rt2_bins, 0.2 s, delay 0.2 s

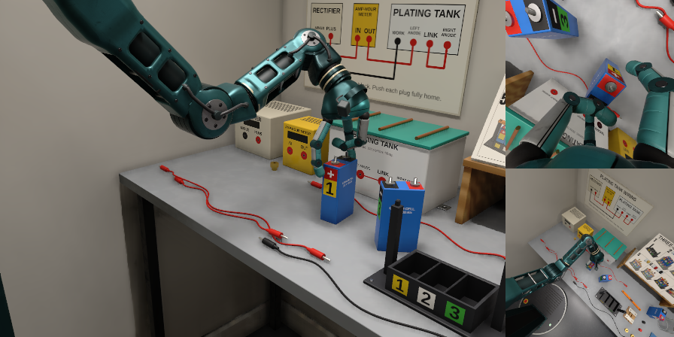R 562 -186 128, 1 -21 -98, -5 98 -21, 94, tips 0 29 104, 60 34 153, -60 34 153. Base. Camera -183 -644 437, 67 66 -35, 70 -71 0

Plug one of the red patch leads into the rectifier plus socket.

0 128 128 128 128 128 128 91 128 128 129 128 128 128 128 128 128 128 128 128
